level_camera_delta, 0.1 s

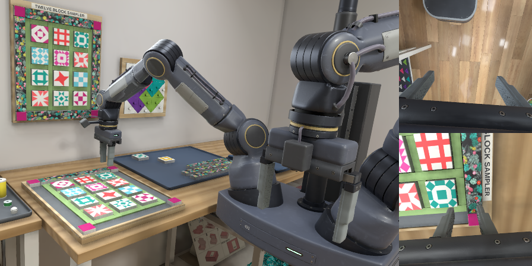R -307 353 1100, 0 100 0, -72 0 69, 39. L 164 192 425, 0 100 0, 70 0 -71, 110. Base. Camera 421, 2 19 98, 100 -9 0

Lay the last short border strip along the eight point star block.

R546497533500500500500 L500500500
